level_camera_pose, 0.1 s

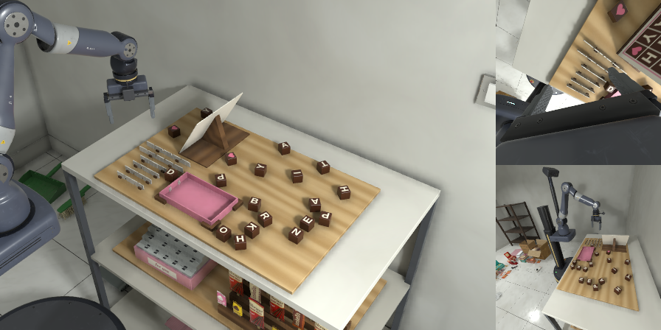R -344 921 1355, 1 100 -4, 97 0 24, 110. Base. Camera 1085, 0 63 77, 100 0 0
R414730589501600496597500524110 B500500500

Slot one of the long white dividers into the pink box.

R417733589501600496594500533110
